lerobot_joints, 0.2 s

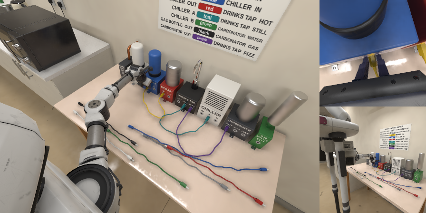R joints -57 83 89 48 -90 -59 11, 918 362 62, 46 -1 -89, -2 -100 1, 23. Torso joints 672. Base. Camera 267 -168 829, 54 35 -76, 57 -82 3
{"j1.pos": -56.7, "j2.pos": 83.2, "j3.pos": 89.4, "j4.pos": 48.5, "j5.pos": -89.7, "j6.pos": -59.1, "j7.pos": 10.6, "grip.pos": 20, "t1.pos": 671.9, "forward.pos": 0.0, "left.pos": 0.0, "turn_left.pos": 0.0}

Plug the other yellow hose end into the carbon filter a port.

{"j1.pos": -56.7, "j2.pos": 83.1, "j3.pos": 89.3, "j4.pos": 48.3, "j5.pos": -89.8, "j6.pos": -59.1, "j7.pos": 11.0, "grip.pos": 25, "t1.pos": 671.8, "forward.pos": -0.1, "left.pos": -0.1, "turn_left.pos": 0.0}
